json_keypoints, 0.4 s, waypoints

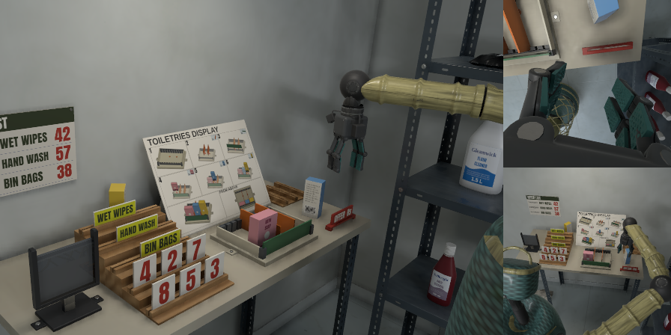R 835 -24 220, -2 -1 -100, 16 -99 1, 67. Base. Camera -384 630 659, 90 -27 -33, -26 -96 7
{"arm": {"points": [837.0, -23.0, 340.5, 828.1, 18.7, 220.2, 841.9, -67.0, 220.8]}, "base": [0.0, 0.0, 0.000]}

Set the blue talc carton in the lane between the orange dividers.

{"arm": {"points": [935.0, 0.9, 310.5, 907.1, 33.5, 190.3, 963.0, -33.0, 190.7]}, "base": [0.1, 0.0, 0.000]}
